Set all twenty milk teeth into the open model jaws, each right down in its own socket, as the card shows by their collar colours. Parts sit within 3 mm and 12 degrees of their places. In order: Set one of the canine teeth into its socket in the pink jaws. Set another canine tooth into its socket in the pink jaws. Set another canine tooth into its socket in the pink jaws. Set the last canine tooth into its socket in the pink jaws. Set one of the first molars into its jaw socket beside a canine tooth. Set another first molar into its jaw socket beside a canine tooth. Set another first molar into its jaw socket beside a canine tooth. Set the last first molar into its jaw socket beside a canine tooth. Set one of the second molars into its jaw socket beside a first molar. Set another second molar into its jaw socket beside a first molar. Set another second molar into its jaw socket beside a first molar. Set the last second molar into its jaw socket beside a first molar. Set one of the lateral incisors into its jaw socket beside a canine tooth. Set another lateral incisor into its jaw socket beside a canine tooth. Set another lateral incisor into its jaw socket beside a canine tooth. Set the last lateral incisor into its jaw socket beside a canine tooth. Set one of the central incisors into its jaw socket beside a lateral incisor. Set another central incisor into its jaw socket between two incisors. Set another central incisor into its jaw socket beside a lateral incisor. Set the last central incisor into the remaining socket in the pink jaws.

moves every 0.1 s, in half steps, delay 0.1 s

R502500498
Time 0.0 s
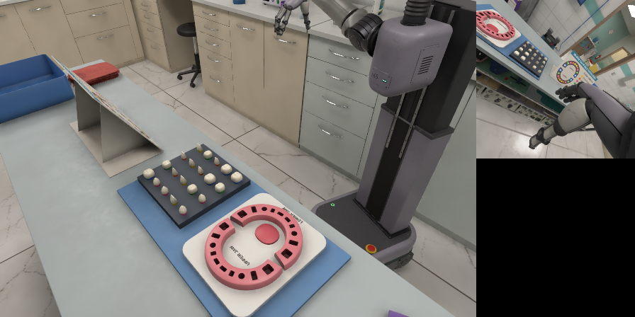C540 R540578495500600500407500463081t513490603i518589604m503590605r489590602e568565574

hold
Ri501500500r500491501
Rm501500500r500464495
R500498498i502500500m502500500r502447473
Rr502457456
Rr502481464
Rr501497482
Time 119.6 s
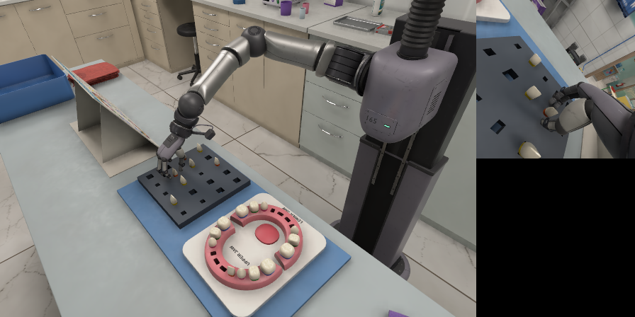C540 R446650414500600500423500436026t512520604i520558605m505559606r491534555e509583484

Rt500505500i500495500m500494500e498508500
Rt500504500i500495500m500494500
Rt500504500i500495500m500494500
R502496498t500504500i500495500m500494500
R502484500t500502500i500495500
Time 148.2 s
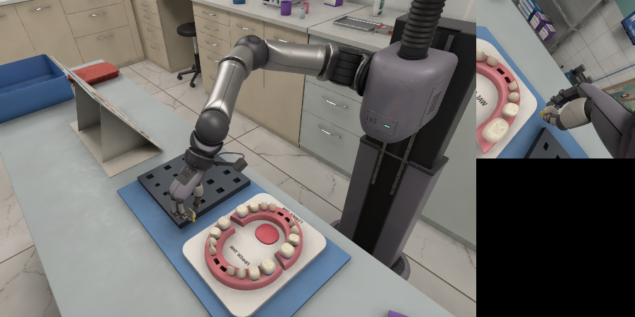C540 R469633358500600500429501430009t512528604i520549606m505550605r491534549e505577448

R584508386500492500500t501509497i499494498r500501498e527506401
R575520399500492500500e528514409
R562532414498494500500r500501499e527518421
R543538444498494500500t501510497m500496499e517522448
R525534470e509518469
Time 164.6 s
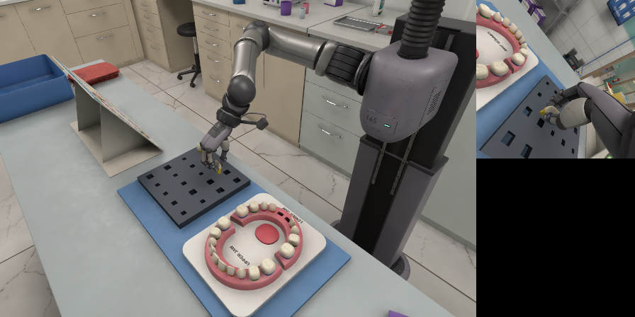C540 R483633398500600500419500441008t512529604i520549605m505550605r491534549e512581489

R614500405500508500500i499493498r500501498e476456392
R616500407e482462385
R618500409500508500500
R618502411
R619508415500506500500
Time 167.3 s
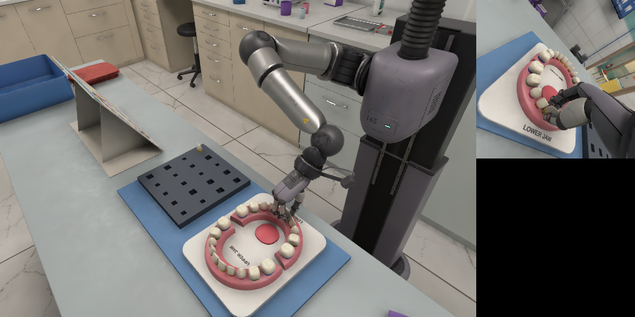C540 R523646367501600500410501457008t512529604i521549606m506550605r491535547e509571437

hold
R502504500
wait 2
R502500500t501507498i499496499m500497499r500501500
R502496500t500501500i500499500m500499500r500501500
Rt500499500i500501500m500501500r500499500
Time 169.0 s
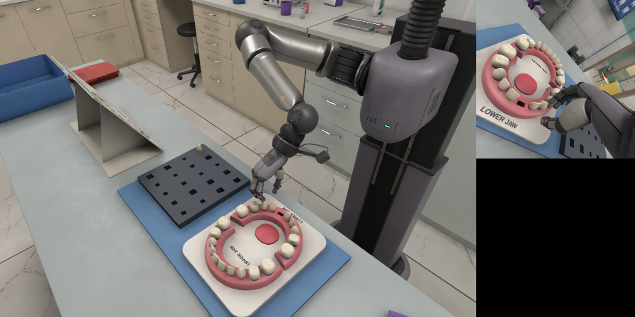C540 R510640382501600500412500452026t513520605i520559605m506559605r491534554e506571461

R410498615500490502500
R410500615502490500500
R410500615502490500500
R410500613502490500500
R410500613500490500500
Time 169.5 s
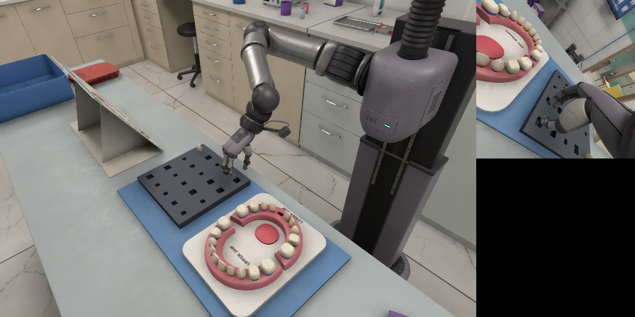C540 R492639405500600500416500446026t513520605i520559605m506559605r491534555e513583492

R408500615500490502500
R408500615500488502500
R408504615502488502500
R410510611502490502500
R423528597502490502500
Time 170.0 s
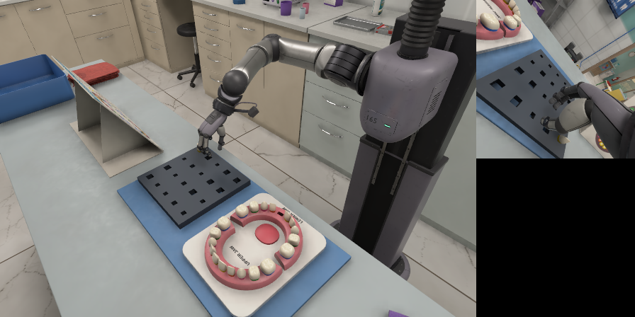C540 R474639427500600500420500440026t513520605i520559605m506559605r491534555e526598509

R437544580500492502500
R461552552500494500500
R480550526
R493534509
hold
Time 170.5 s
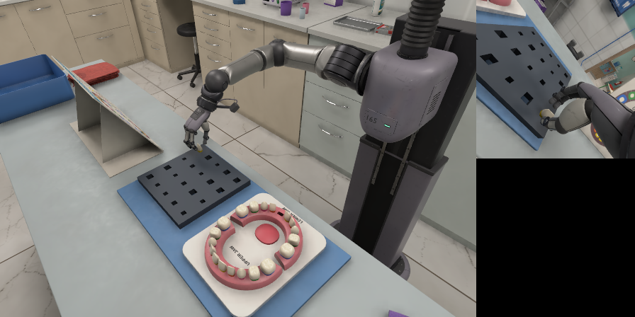C540 R462647442500600500423500436026t513520605i520559605m506559605r491534555e531603512

hold
hold
hold
R500502498t500505500i500497500m500496500
Rt500506500i500496500m500495500
R500502498m500495500
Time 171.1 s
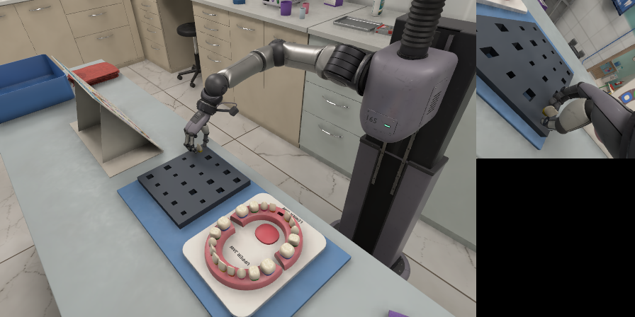C540 R462649442500600500423500436024t513521605i520558605m506558605r491534555e531603512

Rt500505500i500496500m500495500
Rt500505500i500496500m500495500
R500498498t500505500i500496500m500495500
R502486498t500501500i500496501m500499500
R502468498i500496500
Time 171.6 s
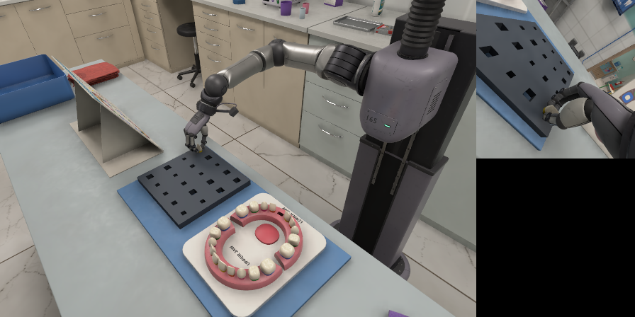C540 R462650442500600500423500436011t513528605i520552605m506551606r491534555e531603512

R502438498t500503499i500498500m499498499
R503414494500498500500t500509498i500499499m499495499
R511400471500496500500t501513496i499497498m499494497r500500498
R523402442502494500500t501511497m500495498
R538422408502494500500m500494498r500500497
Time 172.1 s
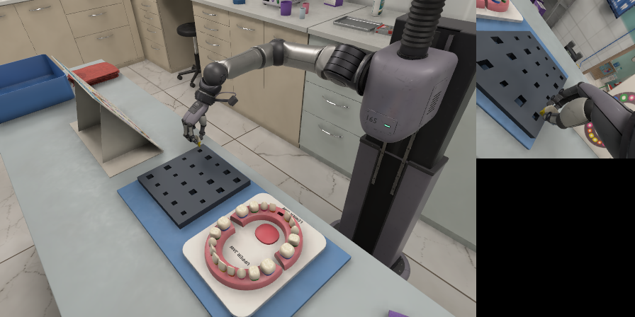C540 R462639441500600500423500436009t513529605i520551605m505550606r491534555e530602512

R550448383500494500500i500495499m500494498
R562472370500494500500r500500498
R570488367500494500500t500511496m500494497r500500498
R578496368500494500500t500512496i499495498m500493497r500500498
R583500372500494500500t500513496r500500498
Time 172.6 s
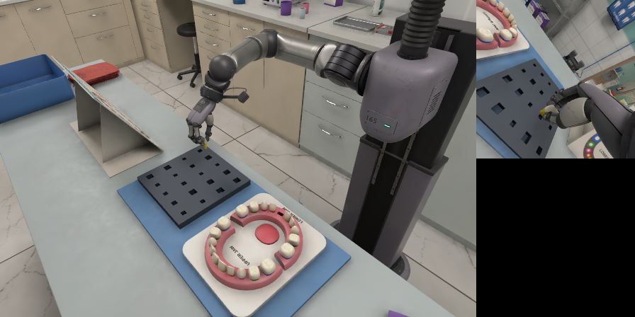C540 R471628420500600501426500433008t513529605i520550605m505550606r491534551e521590504

R591500377498492500500r500501498
R596500381r500501498e460444413
R602498386498494500500
R608500390500494500500
R613500395500492500500r500501499
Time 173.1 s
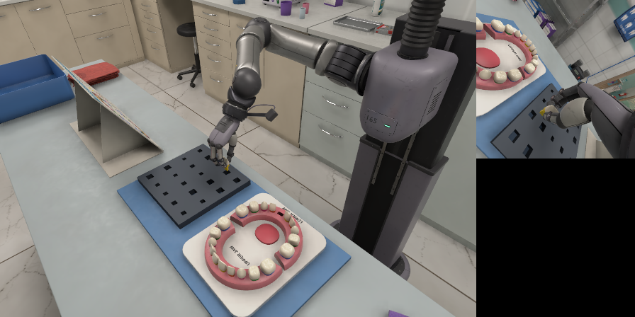C540 R488628396499600501429500430008t513529605i520550605m505550606r491535548e512577488

R617500401
R622508407498494500500
R621518415498494498500e493470384
R600544435500494498500
R572562455500494498500
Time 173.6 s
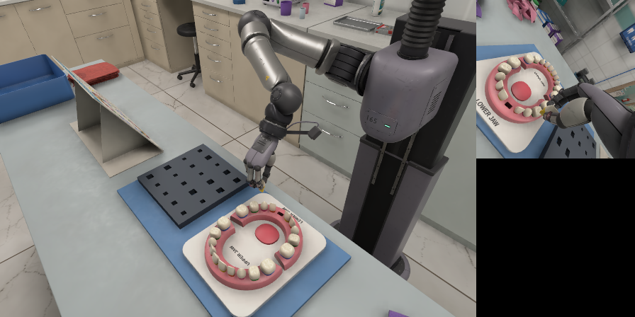C540 R510629377499600501432500427008t513529605i520550605m505550606r491536547e508567465

R542566476
R521554488
R510534495
hold
R502504500
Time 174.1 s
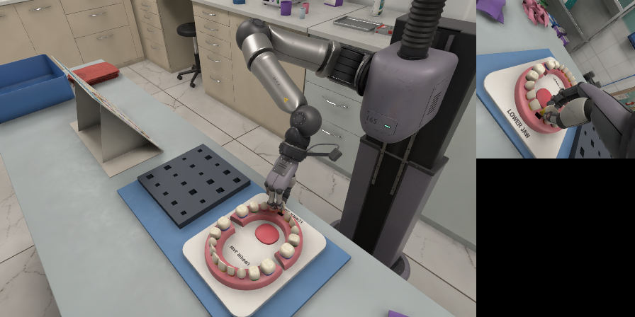C540 R519640371500600501434501425008t513529605i520550605m505550606r491536547e507569454

hold
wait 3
R502502502
R500504502
R500508504
R500512502
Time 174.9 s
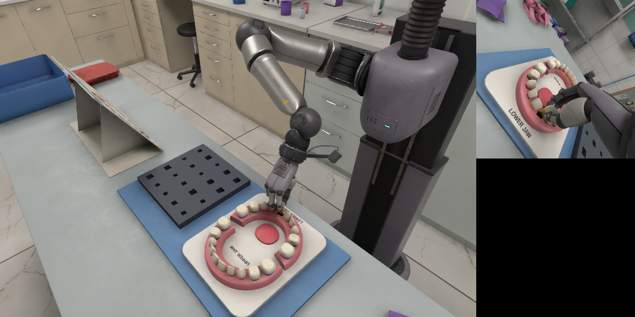C540 R519641371500600500434500425008t513529605i520550605m505550606r491536547e507570454

R502514500
R502514500
R502514500
R502516500
R504516500
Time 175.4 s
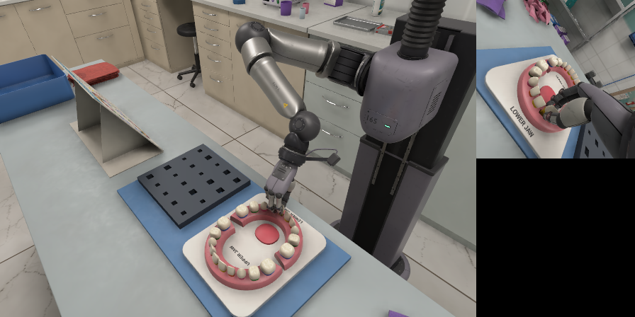C540 R519644371500600500434500425008t513529605i520550605m505550606r491536547e506571453

R502514498
R502512498
hold
hold
hold
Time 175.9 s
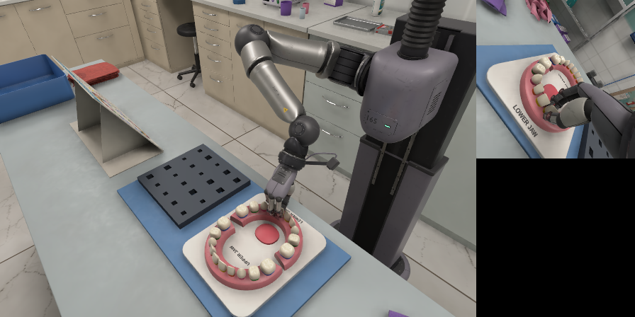C540 R519646371500600500434500425008t513529605i520550605m505550606r491536547e506572452

R502498500t501510497i499496499m500494498
R502496500t500503499i500499499m500498499
Rt500499500i500501500m500501500
R502492498t500498500i500502500m500502500
R502480498t500497500i500503500m500503500
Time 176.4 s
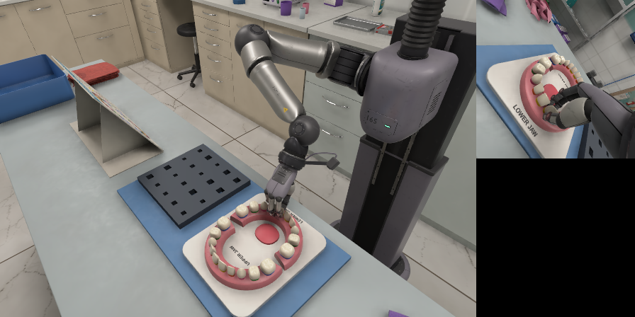C540 R519646371500600501434500425010t513528605i520551605m506551606r491536547e506572453

R502462498t500496500i500504500m500504500
R502432500500502502500t500488499i500512500m500511499r500499504e508474519
R500404502500506502500t500482499i500519500m500517499r500498505
R497382510500512500500t500477499i500525500m500523499r500498505
R492374521500516500500t500481500i500517500m500518500r500500504
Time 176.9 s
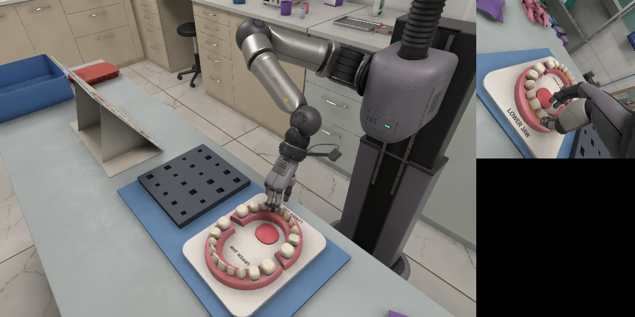C540 R519638371500600500433500426034t513517605i520564605m506563605r491534550e507568455

R480388544500518500500r500500503
R469414561500518500500e513488581
R468448565500516500500
R471474557r500500501
R481490536500506500500
